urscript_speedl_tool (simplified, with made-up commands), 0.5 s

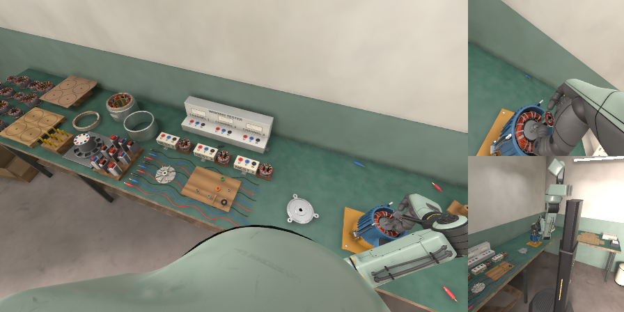R 564 708 248, 2 100 4, 58 -4 81, 23, tips 22 27 129, 22 86 131, 8 52 88, -13 49 78. Base. Head 19 54. Camera 923, 0 81 58, 100 0 0

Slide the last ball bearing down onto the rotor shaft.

speedl(in_tool([0.000, 0.001, -0.013, 0.00, 0.00, 0.00]), a=5)
rq_move(203)
set_thumb([0.000, 0.000, 0.000])
set_index([0.000, 0.000, 0.000])
set_middle([0.000, 0.000, 0.002])
set_ring([0.000, -0.002, 0.002])
set_base([0.000, 0.000, 0.000])
set_head([0.00, 0.00])
